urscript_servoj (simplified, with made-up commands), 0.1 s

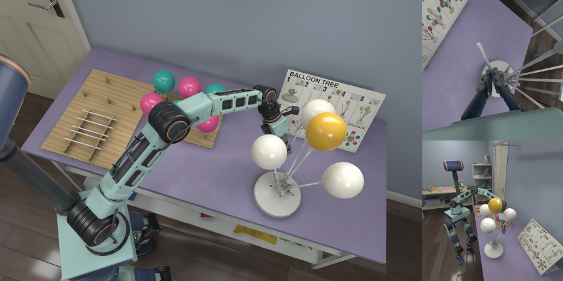R joints -30 54 -20 60 -17 56 19, 736 105 212, 36 -41 -84, 5 -89 45, 5. Torso joints 377. Base. Camera 244 -297 1225, 19 45 -87, 95 -31 5
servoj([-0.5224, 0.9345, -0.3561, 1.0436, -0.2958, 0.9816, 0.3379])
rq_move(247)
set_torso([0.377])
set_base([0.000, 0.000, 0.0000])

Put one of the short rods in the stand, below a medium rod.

servoj([-0.4984, 0.9742, -0.3610, 0.9841, -0.3125, 0.9500, 0.3114])
rq_move(255)
